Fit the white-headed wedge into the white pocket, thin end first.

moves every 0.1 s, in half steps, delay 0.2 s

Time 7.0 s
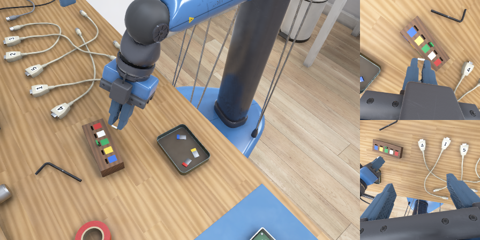C552 R443574376502599483419512558094e480537453 L468622339474593474418493557011e550553398

L463500496478554476500
L473500497485542481500
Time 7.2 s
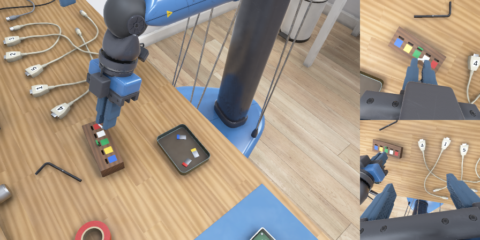C552 R442574377503599483419512558094e480537453 L464622339476593471430504571011e546553396

L482498495489530488500
L489498498494518492500
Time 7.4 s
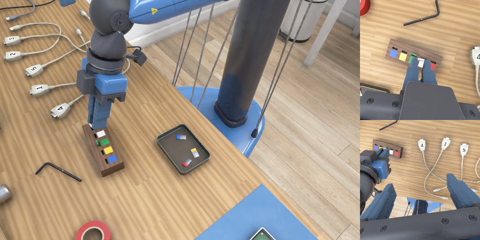C552 R442574377503599483419512558094e480537453 L461622338478593469444514582011e542552395

L496500501498508497500
L500500500499504498500
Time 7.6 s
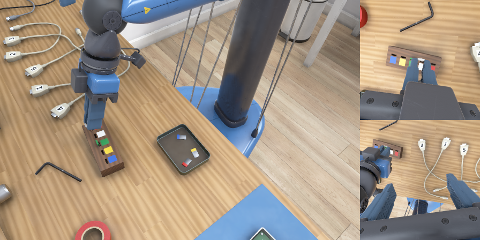C552 R443574376503599483419512558094e480537453 L459622338479593468451518585011e541552394

hold
L500498500
